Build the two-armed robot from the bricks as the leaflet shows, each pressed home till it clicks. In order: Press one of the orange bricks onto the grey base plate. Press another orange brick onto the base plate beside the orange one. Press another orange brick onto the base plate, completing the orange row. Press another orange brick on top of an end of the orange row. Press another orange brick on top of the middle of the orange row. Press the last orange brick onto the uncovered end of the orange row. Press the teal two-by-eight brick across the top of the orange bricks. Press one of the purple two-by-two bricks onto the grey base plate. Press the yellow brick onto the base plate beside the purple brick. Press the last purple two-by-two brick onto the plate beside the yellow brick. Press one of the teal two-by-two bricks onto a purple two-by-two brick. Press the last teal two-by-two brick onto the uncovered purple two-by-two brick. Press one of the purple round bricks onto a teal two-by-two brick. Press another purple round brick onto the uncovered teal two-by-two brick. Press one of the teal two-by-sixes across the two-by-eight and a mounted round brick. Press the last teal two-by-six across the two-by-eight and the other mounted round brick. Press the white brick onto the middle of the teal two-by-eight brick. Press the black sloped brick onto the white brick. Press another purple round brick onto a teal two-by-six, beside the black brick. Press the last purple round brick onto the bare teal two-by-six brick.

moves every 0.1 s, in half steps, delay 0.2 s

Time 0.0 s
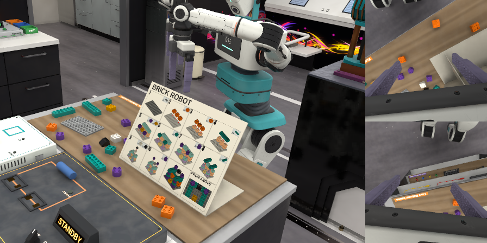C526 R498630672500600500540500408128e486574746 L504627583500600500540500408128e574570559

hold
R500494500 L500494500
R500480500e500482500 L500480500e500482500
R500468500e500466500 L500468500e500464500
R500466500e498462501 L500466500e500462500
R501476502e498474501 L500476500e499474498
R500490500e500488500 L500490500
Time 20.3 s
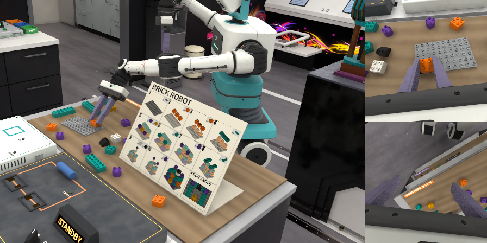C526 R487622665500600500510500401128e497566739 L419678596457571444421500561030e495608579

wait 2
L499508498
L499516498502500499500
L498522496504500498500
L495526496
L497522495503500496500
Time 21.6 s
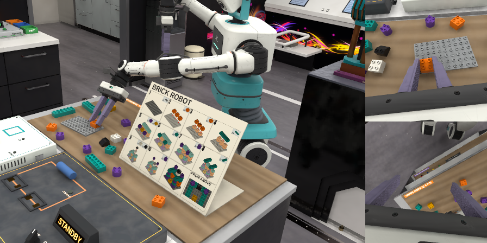C526 R487622665500600500510500401128e497566739 L419679596457571444420500561030e495609579

hold
L500496500
L500478500
L504456500500502500500
L526440502503508496500
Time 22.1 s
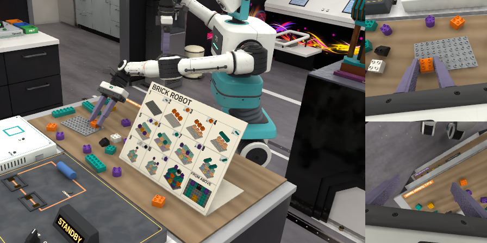C526 R487622665500600500510500401128e497566739 L419678596457571444420500561037e495609579

L551432502508516493503
L574442506510522490500
L590456506511526487500e524458414
L595464508512528484500
L597464507512530484500
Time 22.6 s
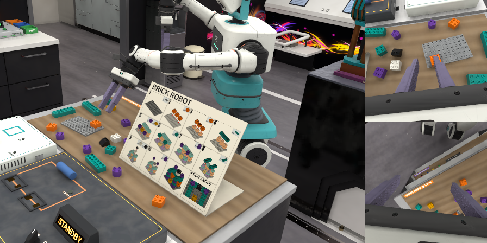C526 R487622665500600500510500401128e497566739 L432663597454577455430500571037e497599564

L599464506511530483500
L599464506510528481500
L600464508508528482500
L600464508506530481500e536474453
L599464506506530481500
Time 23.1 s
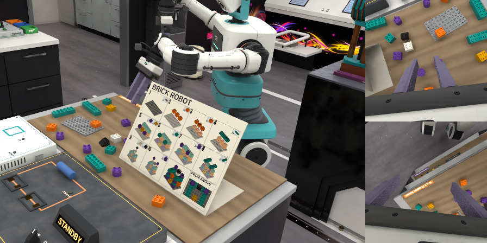C526 R487622665500600500510500401128e497566739 L459652599456587477453499588040e506591543

L594466506506528481500
L575474505505522484500
L552484504502514487500
L526492502
hold
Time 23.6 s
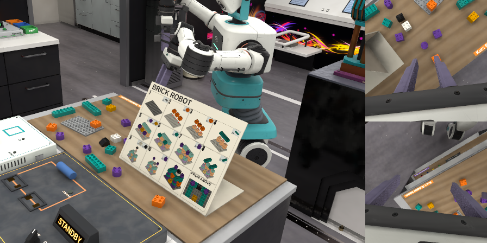C526 R487622665500600500510500401128e497566739 L483643601465593492476500597040e516586532

hold
hold
L500500500500502500500
B500500505
B500500514
